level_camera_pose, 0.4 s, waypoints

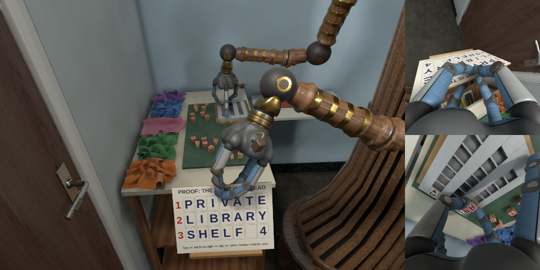R 66 639 1282, -10 99 13, -99 -10 -3, 19, tips 0 -19 179, 137 0 165, 0 20 179, -136 0 165. L 12 456 432, -50 76 -41, -61 -65 -46, 4, tips 0 11 175, 11 0 175, -1 -12 176, -11 -1 175. Base. Camera 1484, -5 55 83, 100 8 0
R517660571490599513401490497019t500500500i500500500m500500500r500500500 L503614358450576459439435454004t500500500i500500500m500500500r500500500 B500500500

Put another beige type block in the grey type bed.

R515662572501600500400501498004t500502499m500496498 L503614358450576459439435454000t495478484i467482471m514537467r534512472
